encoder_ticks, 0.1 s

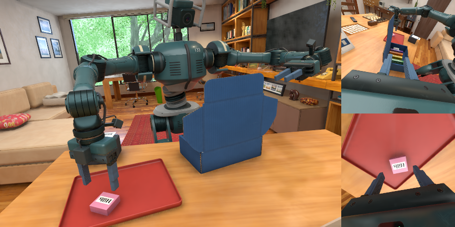R joints 93 43 -114 47 -73 76 -141, 585 -433 80, 1 0 -100, 60 80 0, 79. L joints 74 71 -73 90 -24 70 99, 469 247 266, 7 -95 -30, -100 -7 1, 32. Torso joints 373. Base. Camera 1052 -361 377, -92 26 -29, 29 95 -7
3111,2533,754,2587,1215,2910,445,79,2886,2861,1221,3070,1773,2845,3177,32,373,0,0,2048

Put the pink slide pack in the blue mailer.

3102,2528,755,2579,1215,2905,442,79,2885,2861,1221,3070,1773,2845,3177,32,373,0,0,2048
